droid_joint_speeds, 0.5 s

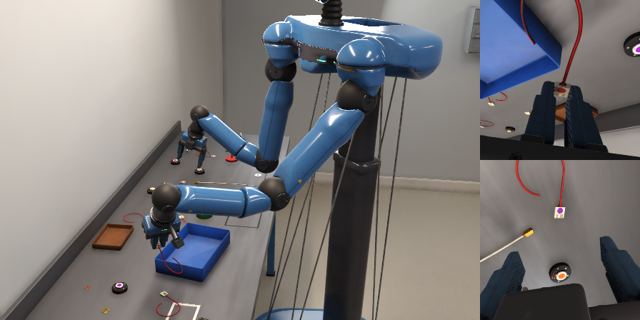R joints 47 2 124 -6 -109 -94, 328 -517 108, 12 -28 -95, 68 -68 28, 84. L joints -1 40 66 31 -104 -81, 657 94 136, 0 -50 -87, 100 -1 0, 15. Torso joints 712. Base. Camera 999 1332 907, -41 -83 -38, -90 44 0

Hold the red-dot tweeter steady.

[0.13, 0.19, -0.29, -0.10, 0.11, 1.25, 0.15, 0.00, 0.00, 0.00, 0.00, 0.00, 0.00, 1.00, 0.000, 0.000, 0.000, 0.000]
